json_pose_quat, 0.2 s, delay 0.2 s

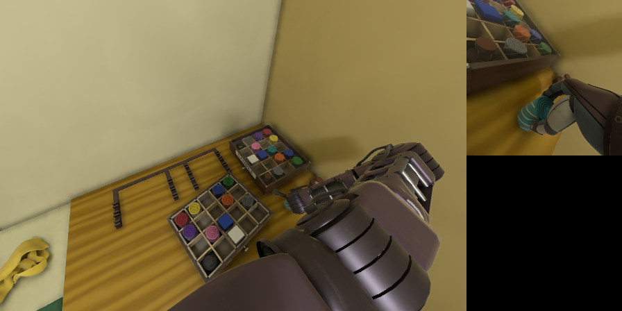R 216 -413 884, 0 1 -100, 30 -95 -1, 36, tips 13 14 105, 20 63 106, 5 63 105, -8 34 53, -18 33 48. Base. Camera 115 -43 1548, 54 -32 -78, -52 -85 0
{"arm": {"position": [0.216, -0.413, 0.884], "rotation": [0.004, -0.988, -0.153, 0.000], "gripper": 0.036, "thumb": [0.013, 0.014, 0.105], "index": [0.020, 0.063, 0.106], "middle": [0.005, 0.063, 0.105], "ring": [-0.008, 0.034, 0.053], "little": [-0.018, 0.033, 0.048]}, "base": [0.000, 0.000, 0.000]}

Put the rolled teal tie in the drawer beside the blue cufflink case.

{"arm": {"position": [0.220, -0.404, 0.953], "rotation": [0.004, -0.980, -0.200, -0.001], "gripper": 0.033, "thumb": [0.013, 0.016, 0.105], "index": [0.020, 0.060, 0.106], "middle": [0.005, 0.061, 0.105], "little": [-0.018, 0.033, 0.049]}}
